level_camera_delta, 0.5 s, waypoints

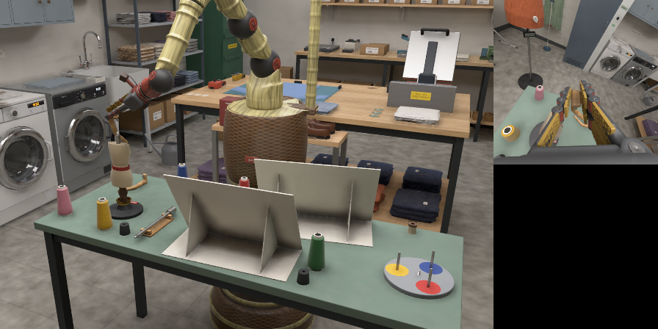R -489 423 1655, -76 51 41, 23 -38 89, 19. Base. Camera 805, 0 35 94, 100 -1 0

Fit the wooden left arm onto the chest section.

R482509485475509526491 B500500500
